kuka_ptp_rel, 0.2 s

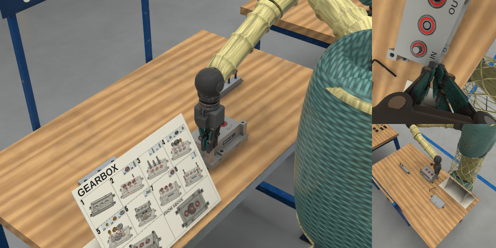R joints 97 48 62 129 79 69 -6, 543 -151 98, 0 0 -100, -100 4 0, 7. Torso joints 808. Base. Camera -146 1079 1242, 43 -68 -60, -85 -52 -2

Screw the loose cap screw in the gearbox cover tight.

PTP_REL {A1 -0.03, A2 0.03, A3 0.04, A4 0.01, A5 0.00, A6 -0.02, A7 3.78}
GRIP(21.5)
